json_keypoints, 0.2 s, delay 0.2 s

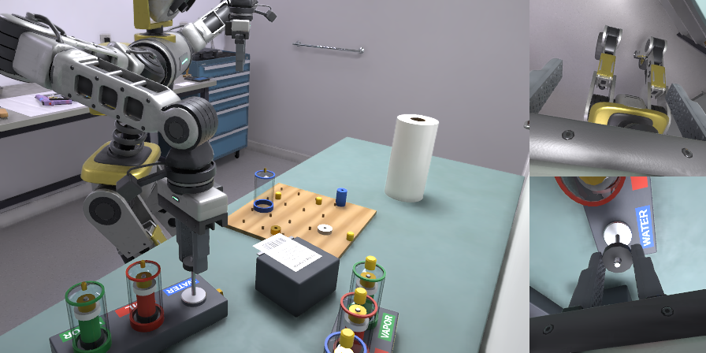R 222 -607 108, 0 0 -100, -66 75 -1, 29. L 254 116 287, 0 0 -100, 0 -100 0, 110. Base. Camera 311 -1145 476, 2 92 -39, 100 0 5
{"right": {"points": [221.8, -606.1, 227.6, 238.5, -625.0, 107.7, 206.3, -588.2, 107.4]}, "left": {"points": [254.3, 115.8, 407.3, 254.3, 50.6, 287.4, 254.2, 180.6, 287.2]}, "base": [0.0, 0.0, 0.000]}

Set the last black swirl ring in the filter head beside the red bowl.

{"right": {"points": [222.4, -606.9, 177.7, 236.5, -622.7, 57.8, 208.9, -591.2, 57.7]}, "left": {"points": [254.6, 115.2, 407.2, 254.5, 50.1, 287.2, 254.5, 180.1, 287.1]}}
